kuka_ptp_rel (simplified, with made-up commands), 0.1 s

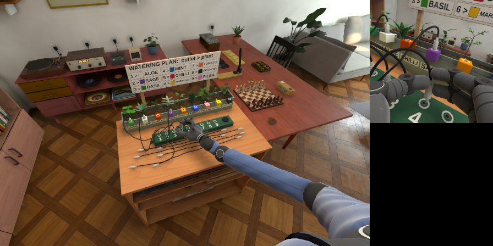R joints 23 36 -55 90 11 -6 121, 893 -100 104, 85 50 -17, 53 -83 18, 1, tips 0 -13 159, 15 8 160, -15 12 162. Torso joints 904. Base. Camera 136 -18 920, 68 -10 -73, -14 -99 0

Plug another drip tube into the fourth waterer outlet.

PTP_REL {A1 -0.30, A2 -0.67, A3 0.39, A4 -0.95, A5 0.54, A6 1.41, A7 0.74}
GRIP(0.0)
